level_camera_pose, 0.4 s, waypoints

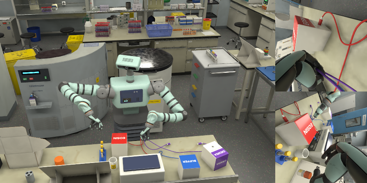R -312 1176 1471, -9 88 -46, 98 0 -20, 19, tips 14 17 90, 14 62 92, 5 36 62. L 51 1326 1518, 25 86 -45, 96 -14 25, 0, tips 10 -44 87, 18 -33 87, 6 -38 52. Base. Camera 1427, -1 50 87, 100 1 0
R422794618491588454598500480019t500500500i500500500m500500500 L513831630525586455596486525000t500500500i500500500m500500500 B500500500

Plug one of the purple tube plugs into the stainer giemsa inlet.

L510835629525586454596486525000t509484486i503512488m500499500
